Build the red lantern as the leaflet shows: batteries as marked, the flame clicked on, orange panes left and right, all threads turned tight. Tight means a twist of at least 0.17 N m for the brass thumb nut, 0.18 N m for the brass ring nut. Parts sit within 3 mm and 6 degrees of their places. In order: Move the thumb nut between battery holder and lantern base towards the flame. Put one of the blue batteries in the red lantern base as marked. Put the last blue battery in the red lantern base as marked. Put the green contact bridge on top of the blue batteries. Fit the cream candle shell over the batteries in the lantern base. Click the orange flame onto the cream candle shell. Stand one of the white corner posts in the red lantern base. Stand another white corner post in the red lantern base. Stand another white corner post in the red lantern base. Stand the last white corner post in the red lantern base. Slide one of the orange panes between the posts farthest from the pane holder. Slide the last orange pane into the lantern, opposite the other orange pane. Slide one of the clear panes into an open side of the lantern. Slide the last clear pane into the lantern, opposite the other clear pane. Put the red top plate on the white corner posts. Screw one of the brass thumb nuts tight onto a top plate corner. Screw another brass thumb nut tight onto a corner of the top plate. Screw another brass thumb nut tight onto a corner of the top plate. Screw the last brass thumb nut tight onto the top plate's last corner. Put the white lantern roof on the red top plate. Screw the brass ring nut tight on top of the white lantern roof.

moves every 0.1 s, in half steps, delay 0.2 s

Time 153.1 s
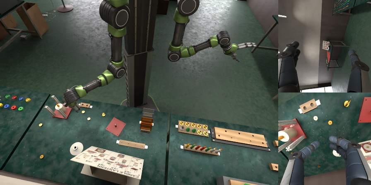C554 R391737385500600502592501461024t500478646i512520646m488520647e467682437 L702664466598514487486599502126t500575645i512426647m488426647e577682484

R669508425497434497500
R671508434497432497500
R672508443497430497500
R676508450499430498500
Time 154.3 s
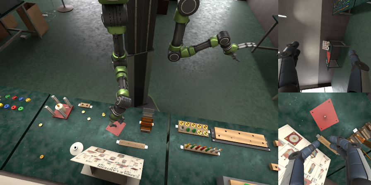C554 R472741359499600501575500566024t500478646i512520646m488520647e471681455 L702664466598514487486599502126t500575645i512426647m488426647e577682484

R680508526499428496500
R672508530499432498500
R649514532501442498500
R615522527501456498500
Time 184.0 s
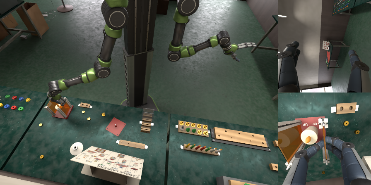C554 R350753407508600499598491485000t500493645i512507646m488507646e442676432 L702664466598514487486599502126t500575645i512426647m488426647e577682484

hold
Rt500513494i500487494m500487494
Rt500504498i500496498m500495498
Rt500499500i500501500m500501500
Rt500498500i500502500m500502500
Rt500497500i500503500m500503500
Rt500496500i500504500m500504500
Rt500493500i500506500m500506500
R499500502t500495500i500504501
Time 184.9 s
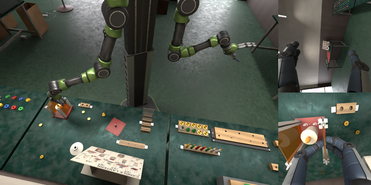C554 R350753407508600499598492485002t500490645i512510646m488509647e442677433 L702664466598514487486599502126t500575645i512426647m488426647e577682484

Rm500503500
hold
R500496500
R500484500
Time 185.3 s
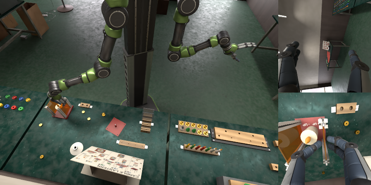C554 R350753407508600499598491485013t500484645i512515647m488515647e442676432 L702664466598514487486599502126t500575645i512426647m488426647e577682484

R502468499
R508454494500498500500
R518448482501496498500
R540452453499490498500
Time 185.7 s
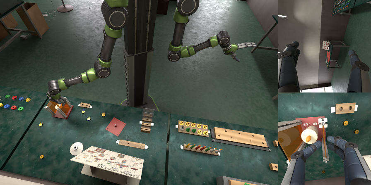C554 R350750407508600499598492485013t500484645i512515647m488515647e443677433 L702664466598514487486599502126t500575645i512426647m488426647e577682484

R568462422497484495500
R596476396498478493500
R613488382496474493500
R624496379496472493500
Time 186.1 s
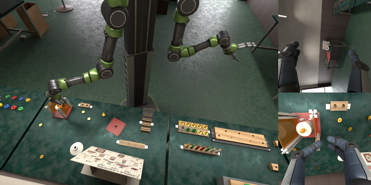C554 R357743399510600499599490491013t500484645i512515647m488515647e447678432 L702664466598514487486599502126t500575645i512426647m488426647e577682484

R631500381494472492500
R638502388494470492500
R643502393492470491500
R649500401492468491500
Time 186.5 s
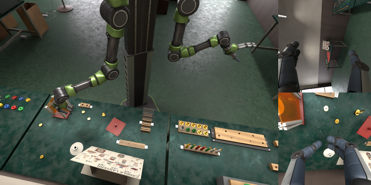C554 R377742380513599499599487506013t500484645i512515647m488515647e456680431 L702664466598514487486599502126t500575645i512426647m488426647e577682484

R654502411492468491500
R660502421492466491500
R665502431490466491500
R670500444490466491500
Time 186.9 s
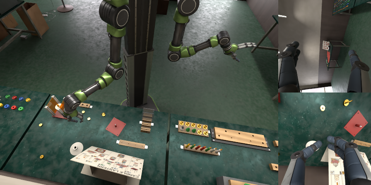C554 R397743365517599498597484521013t500484645i512515647m488515647e464681433 L702664466598514487486599502126t500575645i512426647m488426647e577682484

R673500456490464491500
R675502471490464491500
R677502484488462492500
R677502498488462492500
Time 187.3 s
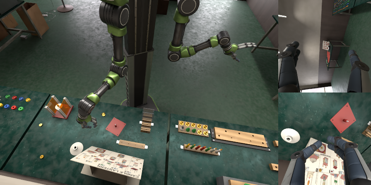C554 R423743355521598497590482539013t500484645i512515647m488515647e470682439 L702664466598514487486599502126t500575645i512426647m488426647e577682484

R677502513488460492500
R675502527486460492500
R674502539486458492500
R671500551486458492500
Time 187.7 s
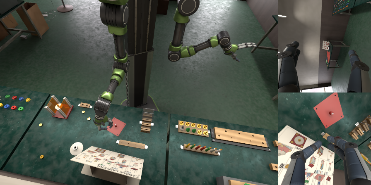C554 R452743353524597497580482558013t500484645i512515647m488515647e475682449 L702664466598514487486599502126t500575645i512426647m488426647e577682484

R668500560484456491500
R665502570484454491500
R661502579484452491500
R658502587482450491500
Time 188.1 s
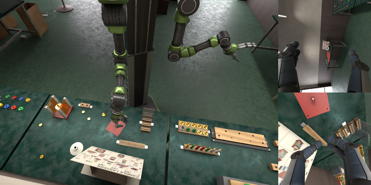C554 R482744361529596495561486578013t500484645i512515647m488515647e473680462 L703664466598514487486599502126t500575645i512426647m488426647e577682484

R652502593482450491500
R645502595481450493500
R631506594481452493500
R604514580485460494500
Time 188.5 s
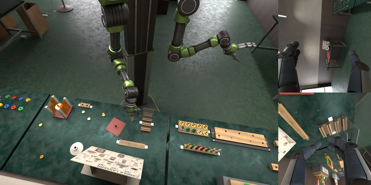C554 R507744375533594495538492592013t500484645i512515647m488515647e462677471 L703664466598514487486599502126t500575645i512426647m488426647e577682484

R577522559489470495500
R545520538493482496500
R522512519497490497500
hold
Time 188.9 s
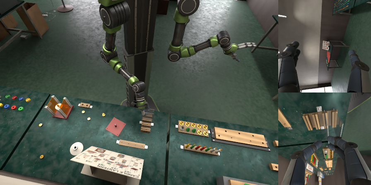C554 R524746386536593494518499598013t500484645i512515647m488515647e450676469 L702664466598514487486599502126t500575645i512426647m488426647e577682484

R501502502
hold
hold
hold
hold
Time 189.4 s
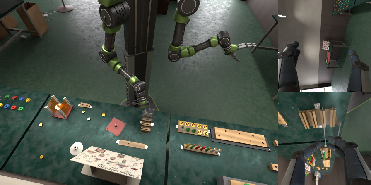C554 R525747388537593494516500599013t500484645i512515647m488515647e448675468 L702664466598514487486599502126t500575645i512426647m488426647e577682484

hold
R498500499
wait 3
R499512502500502500500
R501524504500504500500
R501534504
R499538502
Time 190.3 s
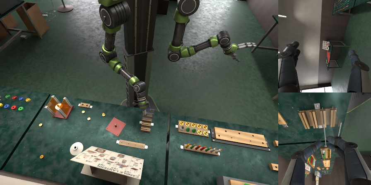C554 R525748388537593494516500599013t500484645i512515647m488515647e449676468 L702664466598514487486599502126t500575645i512426647m488426647e577682484

R499536502
R498532501
hold
hold
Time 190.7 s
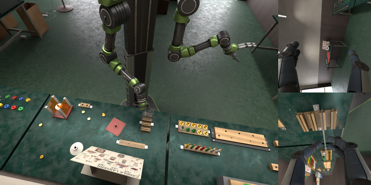C554 R526754388537593494517500599013t500484645i512515647m488515647e449676466 L702664466598514487486599502126t500575645i512426647m488426647e577682484

R498504499
hold
hold
hold
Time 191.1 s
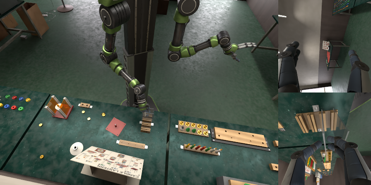C554 R526756388537593494517500598013t500484645i512515647m488515647e450676466 L702664466598514487486599502126t500575645i512426647m488426647e577682484

Rt500503500i500496500m500496500
Rt500504500i500495500m500495500
Ri500495500
Rt500504500i500495500m500495500
Rt500504500i500495500m500495500
Rt500504500i500495500m500495500
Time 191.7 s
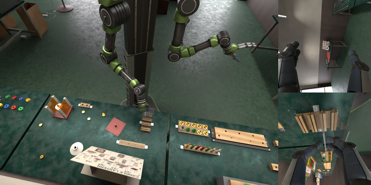C554 R526756388537593494517500598006t500487645i512511647m488511647e450676466 L702664466598514487486599502126t500575645i512426647m488426647e577682484

R499496502t500502501i500496500m500495500
R499484502t500506497i500494497m500495497
R499468502t500514492i500489494m500489494
R498456499t500521487i500485491m500485491
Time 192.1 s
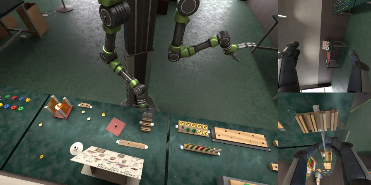C554 R526756388537593494517500598000t500490646i512507647m488507647e450676466 L702664466598514487486599502126t500575645i512426647m488426647e577682484

R500448500t500519489
R498448501i500485493m500485493
R498448501t500518491
R498448501
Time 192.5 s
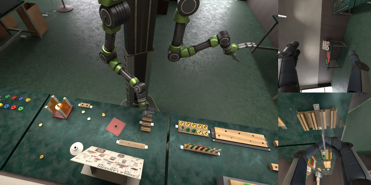C554 R526750388537593494517500598000t500492644i512506646m488506646e449676467 L702664466598514487486599502126t500575645i512426647m488426647e577682484

R492448498500502500500
R473450486506514502500
R448454473512530503500
R411460454519552507500
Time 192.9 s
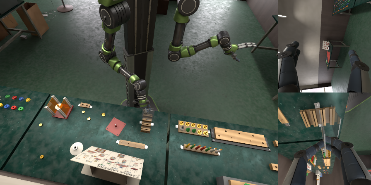C554 R525742388537593493517500598000t500492644i512506646m488506646e447675468 L702664466598514487486599502126t500575645i512426647m488426647e577682484

R380466439524570509500
R357470432528584512500
R345472431528590512500
R337472437527594514500
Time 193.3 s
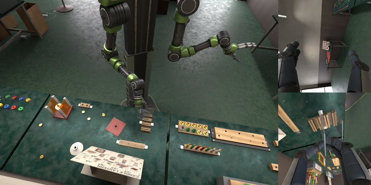C554 R514736382533594493539493592000t500492644i512506646m488506646e453676472 L702664466598514487486599502126t500575645i512426647m488426647e577682484

R334472440525594515500
R330472447522594517500
R328472453520594516500
R326472461518592518500
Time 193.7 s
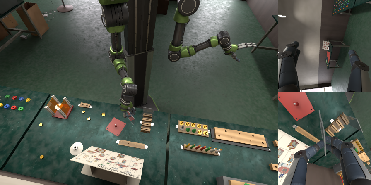C554 R493732372525597494574485566000t500492644i512506646m488506646e466679468 L703664466598514487486599502126t500575645i512426647m488426647e577682484

R326472467514592516500
R324472475512590518500
R324472483509586519500
R323472493507584519500
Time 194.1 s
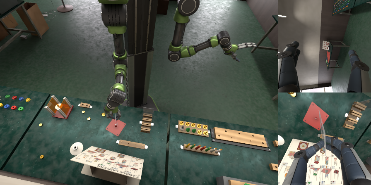C554 R466728365515599494597487520000t500492644i512506646m488506646e473682455 L703664466598514487486599502126t500575645i512426647m488426647e577682484

R321472499505582518500t500517491i500484492
R321472509503580520500
R323472516501578519500
R324472525498576520500
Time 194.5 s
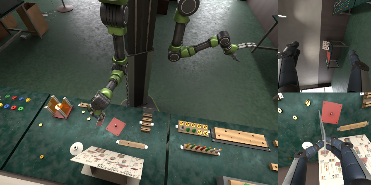C554 R436723361503600495595496468000t500492644i512506646m488506646e472682441 L702664466598514487486599502126t500575645i512426647m488426647e577682484

R325472531496574520500
R326472540495572519500
R328472549493570519500
R332472556491568518500
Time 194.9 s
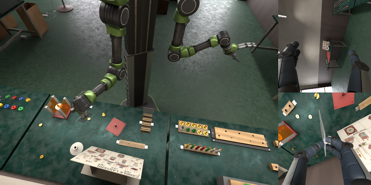C554 R408719364492600496574503433000t500492644i512506646m488506646e466681429 L702664466598514487486599502126t500575645i512426647m488426647e577682484

R334472563490566520500
R337472570488564520500
R339472575486562519500
R343472582486562519500
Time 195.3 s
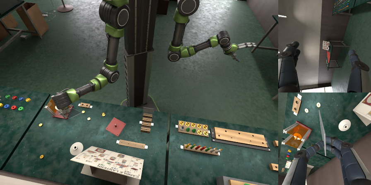C554 R381715372481598496543505410000t500492644i512506646m488506646e455678422 L702664466598514487486599502126t500575645i512426647m488426647e577682484

R347472585484560520500
R356478588484556520500
R370488586484550518500
R399508571488536513500
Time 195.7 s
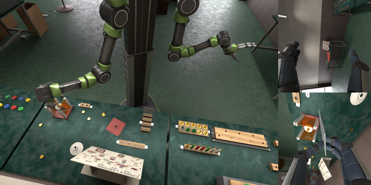C554 R356711383470595497511500401000t500492644i512506646m488506646e442673419 L702664466598514487486599502126t500575645i512426647m488426647e577682484

R431524551491524508500
R465524529
R485514515
hold
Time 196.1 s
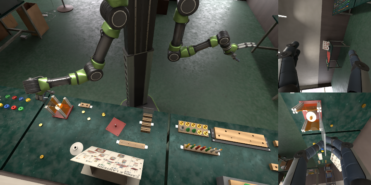C554 R338711394463593498488493401000t500492644i512506646m488506646e431669420 L702664466598514487486599502126t500575645i512426647m488426647e577682484

hold
hold
hold
hold
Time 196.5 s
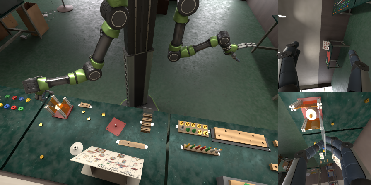C554 R336713396462592498486492401000t500492644i512506646m488506646e430669420 L702664466598514487486599502126t500575645i512426647m488426647e577682484

hold
hold
R503498505
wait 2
R501496502t500517492i500483492m500484492
hold
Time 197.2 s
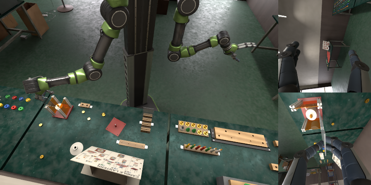C554 R336713396462592498486492401000t500492644i512506646m488506646e430669420 L702664466598514487486599502126t500575645i512426647m488426647e577682484

hold
hold
hold
hold
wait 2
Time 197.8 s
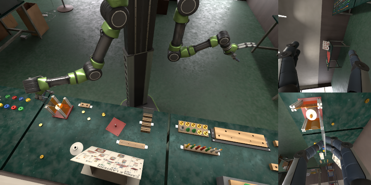C554 R336713396462592498486492401000t500492644i512506646m488506646e430669420 L702664466598514487486599502126t500575645i512426647m488426647e577682484

R501500496
R503500490500498500500
R503500490
R502498494
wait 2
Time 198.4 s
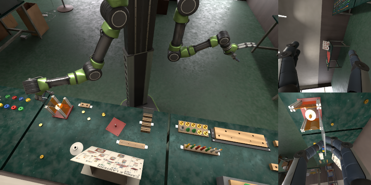C554 R336713395462592498487492401000t500492644i512506646m488506646e430669420 L702664466598514487486599502126t500575645i512426647m488426647e577682484

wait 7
R501502502
R502506501499500498500
R502510501
R501510502
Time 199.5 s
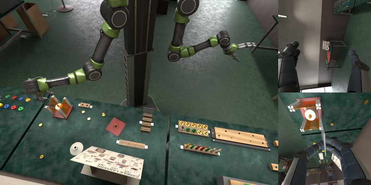C554 R336713394462592497487492401000t500492644i512506646m488506646e430669420 L702664466598514487486599502126t500575645i512426647m488426647e577682484

R501510502500500500500
R501510502
R501510502
R501512502
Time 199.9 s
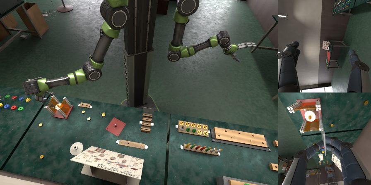C554 R336715394463593497487492401000t500492644i512506646m488506646e430669420 L702664466598514487486599502126t500575645i512426647m488426647e577682484

R501512502
R501512502
R501510502
R501510502
